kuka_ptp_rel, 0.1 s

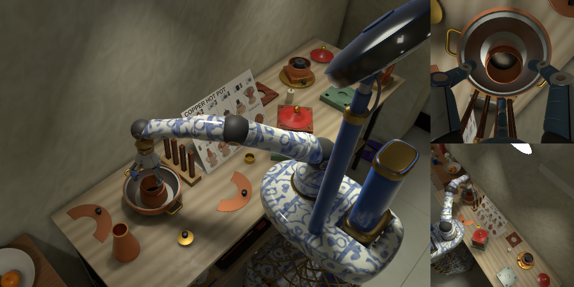R joints -55 58 -31 57 27 71 34, 522 399 152, 0 0 -100, 99 -10 0, 100, tips 0 -58 146, 50 29 147, -50 29 147. Torso joints 568. Base. Camera -307 888 1339, 48 -48 -73, -71 -70 0

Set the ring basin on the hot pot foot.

PTP_REL {A1 0.05, A2 0.12, A3 0.04, A4 -0.10, A5 0.01, A6 -0.03, A7 0.01}
GRIP(100.8)
